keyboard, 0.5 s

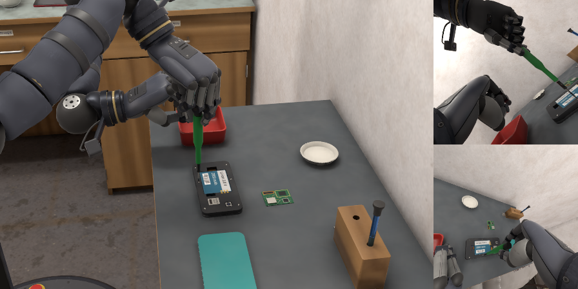R -33 466 778, 0 100 -5, 90 -3 -43, 2, tips 15 35 124, 16 59 125, 6 45 63, -10 43 56, -22 42 50. L -33 527 894, 85 49 19, -51 86 6, 0, tips 21 -44 80, 18 -48 125, 6 -43 74, -10 -40 67, -22 -39 60. Base. Camera 1489, 0 56 83, 100 1 0

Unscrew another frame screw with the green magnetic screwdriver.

R> a1 f3 x2
